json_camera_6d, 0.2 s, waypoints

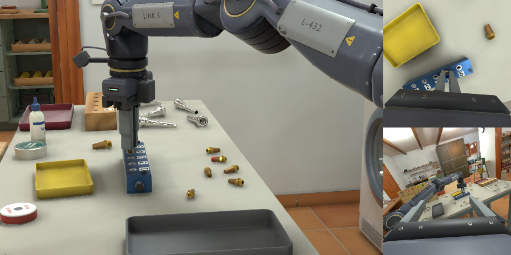R 473 -220 885, -99 6 11, 11 -3 99, 110. L -111 25 1142, -1 96 27, 35 -25 90, 9. Camera 353, -2 -97 -25
{"right": {"position": [0.473, -0.220, 0.885], "rotation": [-0.066, -0.998, -0.021, 0.106, -0.028, 0.994], "gripper": 0.110}, "left": {"position": [-0.111, 0.025, 1.142], "rotation": [-0.937, -0.099, 0.334, 0.349, -0.253, 0.903], "gripper": 0.009}}

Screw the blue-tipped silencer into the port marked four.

{"right": {"position": [0.473, -0.220, 0.885], "rotation": [-0.066, -0.998, -0.022, 0.105, -0.029, 0.994], "gripper": 0.110}, "left": {"position": [-0.111, 0.026, 1.142], "rotation": [-0.832, -0.154, 0.534, 0.555, -0.226, 0.800], "gripper": 0.000}}
